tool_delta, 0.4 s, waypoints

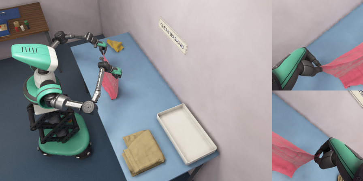R -130 1255 1165, 0 100 0, 91 0 42, 0, tips 13 42 122, 17 50 124, 6 45 63, -10 43 56, -22 42 51. L -268 1255 1466, 1 100 0, -90 0 -43, 0, tips 15 -37 126, 17 -50 125, 6 -45 63, -10 -43 56, -22 -42 51. Base. Camera 2320, 2 77 63, 100 -2 0

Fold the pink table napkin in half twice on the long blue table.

R500530531500500500501t506528486i506471483m500499500r500500500l500500500 L500470532500500500500t505459479i507534479m500501501r500500500l500500500 B500500500
